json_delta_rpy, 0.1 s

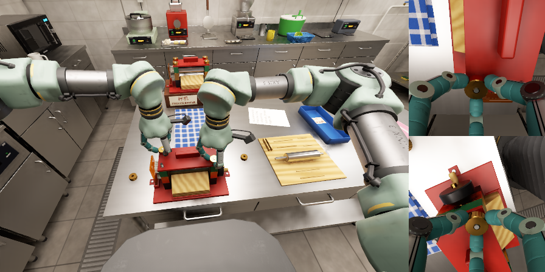R 419 -81 154, -1 0 -100, -60 80 0, 24, tips 0 -20 146, 17 10 146, -18 10 146. L 479 86 154, 0 0 -100, -86 -51 1, 24, tips 0 19 146, 18 -10 146, -17 -11 146. Base. Head -7 45. Camera 108 -10 572, 70 -9 -71, -12 -99 0

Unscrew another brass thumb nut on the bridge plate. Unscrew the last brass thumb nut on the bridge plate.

{"right": {"rotation": {"roll": 0.0, "pitch": 0.0, "yaw": 11.8}, "grip": 0.07}, "left": {"position": {"x": 0.4, "y": -0.1, "z": 0.1}, "rotation": {"roll": 0.1, "pitch": 0.1, "yaw": 11.9}, "grip": 0.06, "middle": {"middle_x": -0.1, "middle_y": 1.1, "middle_z": 0.1}}}
